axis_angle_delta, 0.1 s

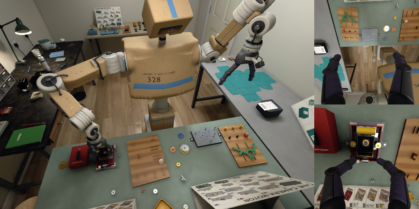R 328 -407 105, 1 -1 -100, 0 100 -1, 50, tips 0 -34 146, 0 33 147. L 298 282 478, 0 0 -100, 0 -100 0, 126, tips 0 75 146, 0 -74 147. Base. Camera 773 -180 888, -69 13 -71, 20 98 -1

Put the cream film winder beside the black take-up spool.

right position: 0.8 3.7 -0.1; rotation: -0.19 -0.97 0.16 3.2; gripper: 4.0; thumb: 0.0 0.6 0.0; index: 0.0 -0.4 0.0
left position: 0.0 0.0 0.0; rotation: -1.00 -0.07 0.03 0.1
